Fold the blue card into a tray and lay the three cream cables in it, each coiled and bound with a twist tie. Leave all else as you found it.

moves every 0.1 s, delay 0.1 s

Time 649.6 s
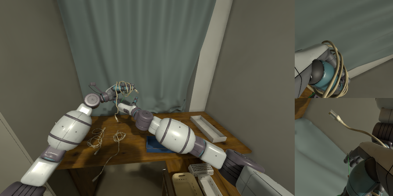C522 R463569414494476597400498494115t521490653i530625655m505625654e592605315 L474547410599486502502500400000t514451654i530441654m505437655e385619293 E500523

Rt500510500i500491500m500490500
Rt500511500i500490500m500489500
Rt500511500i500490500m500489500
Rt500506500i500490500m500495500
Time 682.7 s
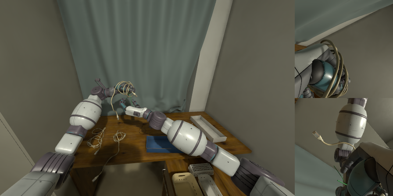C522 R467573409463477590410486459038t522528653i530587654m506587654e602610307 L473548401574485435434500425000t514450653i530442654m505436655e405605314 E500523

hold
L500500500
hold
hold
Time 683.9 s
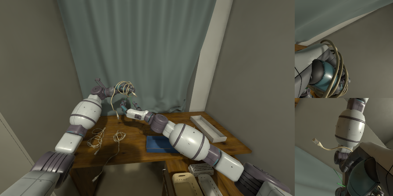C522 R470576404463477590410486459047t521525654i530592654m506592654e605612304 L473548401574486434434500425000t514450653i530442654m505436655e405605314 E500523

R512517478
R510516480
R507510488
hold
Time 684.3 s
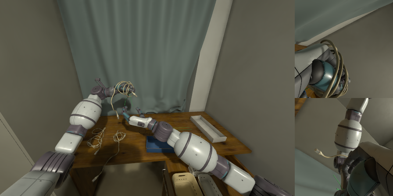C522 R474583396463477590410486459059t521518653i530598654m505598654e610619296 L473548401574487434434500425000t514450653i530442654m505436655e405605314 E500523

R500501500
hold
hold
R500499500
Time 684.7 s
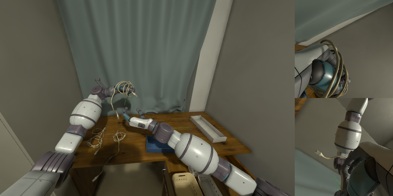C522 R475583395463476590410486459059t521518654i530598654m505598654e610620294 L473548401574487434434500425000t514450653i530442654m505436655e405605314 E500523

hold
R500499500
hold
hold
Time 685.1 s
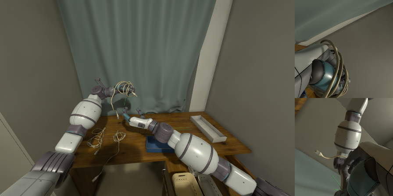C522 R475583395463476590410486459059t521518654i530598654m505598654e610620294 L473548401574487434434500425000t514450653i530442654m505436655e405605314 E500523

hold
hold
Rt500499500i500502501m500499500
Rt500492501i498510502m500489496
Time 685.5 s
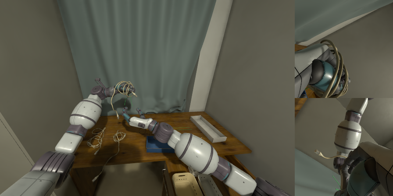C522 R475583395463476590410486459059t521518654i530598654m505598654e610620294 L473548401574487434434500425000t514450653i530442654m505436655e405605314 E500523

Rt500481501i495518501m501468476
Rt500473499i493526498m502460453
Rt500476497i494519497m503471447
Ri496513497m502488464
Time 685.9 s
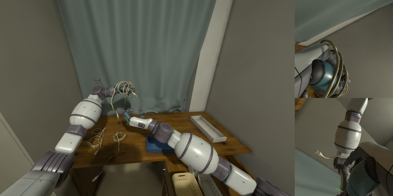C522 R475583395463476590410486459074t521496654i524622655m507560620e610620294 L473548401574487434434500425000t514450653i530442654m505436655e405605314 E500523

Rm501498486
Rm500499495
hold
hold
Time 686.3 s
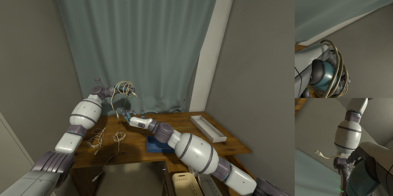C522 R475583395463476590410486459085t521487652i522630653m508555595e610620294 L473548401574487434434500425000t514450653i530442654m505436655e405605314 E500523

Rm500500499
R501499500505501498500t500509502i500497501 L500498500
R503499499514504492500t500513502i500494502 L500495500e497497500
R504499498522507488500t500515502i500491502 L501493500500499500500e496496500
R505497498525509486500t500512500i500490501 L501491500
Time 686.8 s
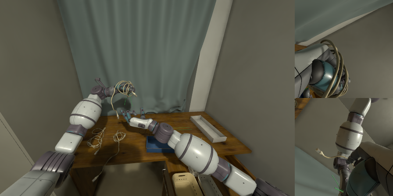C522 R475583395464470588408494460077t521493653i522627654m508555593e610620294 L473547401574486434434500425000t514450653i530442654m505436655e404604315 E500523

R505498499525509486500t500510500i500490500 L500491500500499500500
R505498499524509486500t500509499i500490499 L500492501500498500500
R505498500524508486500t500510500i500490500 L500492501
R506496500525508486500t500511500i500490500 L500491500
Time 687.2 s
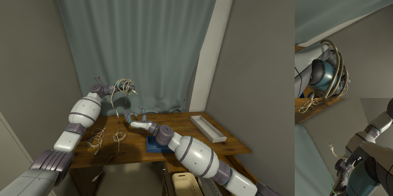C522 R477581394466450579406522473058t521506653i522615655m508555593e610623291 L473544401575486435435500424000t514450653i530442654m505436655e403603315 E500523

R506496501525509486500t500511500i500489500 L500491500
R506496502524509487500t500510500i500489500 L500492500500499500500
R506494502524509487500t500508500i500489500 L500491500
R506495502524509486500t500508500i500489500 L500491501
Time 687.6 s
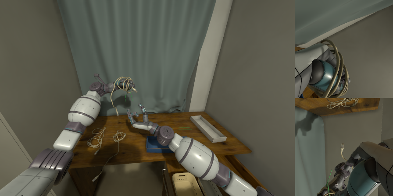C522 R479579394462431562412546497039t521519653i522602655m508555593e608627289 L474540402576486436436500423000t514450653i530442654m505436655e403602316 E500523

R506493502524509486500t500508500i501489500 L501491501
R507492503524508486500t500509500i501489500 L501492500
R506492503524509486500t500499500i500498500 L501492500
R506491504524509486500t501505499i501493499m500500498 L500491500
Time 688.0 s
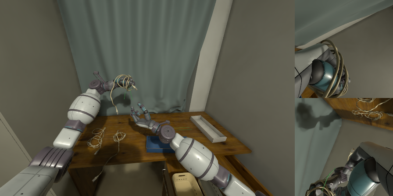C522 R482575394451421538426560530021t521530653i523587655m508554593e606630287 L474536402576486437436500423000t514450653i530442654m505436655e403600316 E500523

R506489504524509485500t500501500i500498500m500500499 L500491500
R506489504523509485500t500504500i500496500m500499500 L500492501
R506487504523510485500t499500500i500501500m500500501 L501491501
R506486505523510485500t501506499i501494499m500500499 L501491500
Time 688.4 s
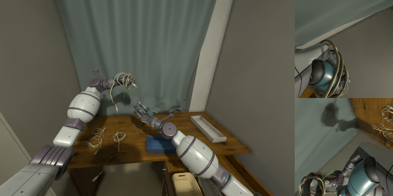C522 R484571394438424518445559560016t522532653i523583655m508554592e604631287 L474533402576486437436500423000t514450653i530442654m505436655e404598318 E500523

R506484505522511485500t500501500i500500501m500501500 L501492500
R506484505521511484500t500501500i500499500 L500492500
R505483506520510485500t500507499i500494499m500500498 L500492500
R504485505517509487500t500500501i499500500m500500501 L501492500
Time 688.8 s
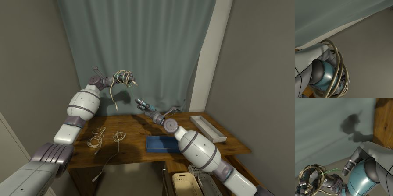C522 R485565396423436505469545584013t522535653i523581655m508555592e609624291 L474529402576486437436500423000t514450653i530442654m505436655e404596318 E500523

R503487504514508489500t500499500i500501500 L500494501
R503484504513508489500 L500494501
R502484506512509488500t500498500 L500494500
R502480507512511489500 L500493500
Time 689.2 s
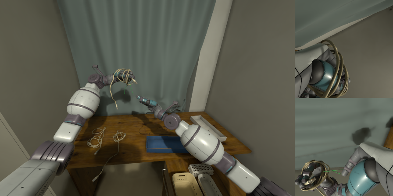C522 R486560398413450502486529595012t521535653i523580654m508555593e610620294 L474526402576486437436500423000t514450653i530442654m505436655e404594319 E500523

R502479508510511489500 L500493500
R501479508508511490500 L500494500
R501478509506511491500 L500494500
R500480509505511492500e475506508 L501495500
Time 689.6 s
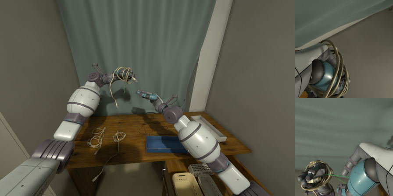C522 R487552401407465510505515599013t521534653i523581654m508555593e600627295 L474524402576486437436500423000t514450653i530442654m505436655e404593320 E500523

R500478509505510492500e478501510 L501495500
R500483506504508494500e483500508 L500495500
Re491501503
R500500501
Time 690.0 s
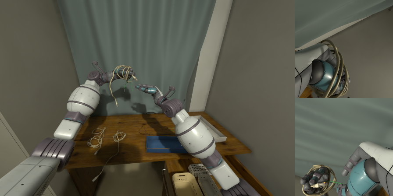C522 R487544405406474520518507598013t521534653i523581654m508555593e591627299 L474522403576486437436500423000t514450653i530442654m505436655e405591321 E500523

hold
hold
hold
hold
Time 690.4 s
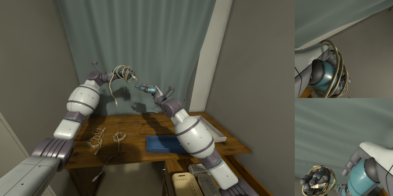C522 R487544406406474521520507598013t521534653i523581654m508555593e590628299 L474522403576486437436500423000t514450653i530442654m505436655e404591321 E500523

R499501499
hold
R500501500
hold
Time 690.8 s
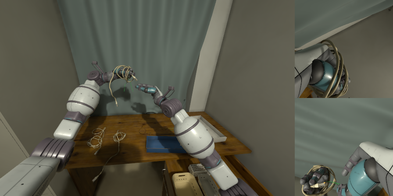C522 R487544405406474521520507598013t521534653i523581654m508555593e590628299 L474522403576486437436500423000t514450653i530442654m505436655e404592321 E500523

hold
R495497502499501494500 Lm501505498
R490494505497501487500 Lt508489497i499503499
R488492506497502484500
R488495505497502485500
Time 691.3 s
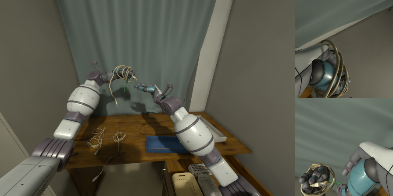C522 R485544406405479522522506597013t521534653i523581654m508555593e591624302 L474522403576486437436500423000t514450653i530442653m505436655e404591321 E500523

R489496504497501488500
R489495504498501490500
R490497504498501492500
R490498503498500494500
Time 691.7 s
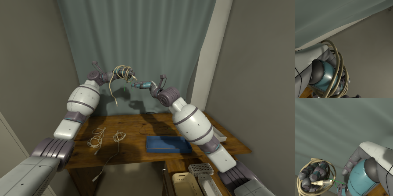C522 R480542409403501525525506597013t521534653i523581654m508555593e592614309 L474522403576486437436500423000t514451653i530442653m505436655e404592321 E500523

R490499502499500495500 Lt508489498
R491499502499500496500
R494500501 Li500502499
R498499501500500499500
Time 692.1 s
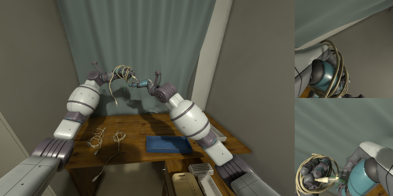C522 R476542410404508525526506596013t521534653i523581654m508555593e590610313 L474522403576486437436500423000t514451654i530442654m505436655e404592321 E500523

hold
Rt500502500
Rt500505500i500497500
hold
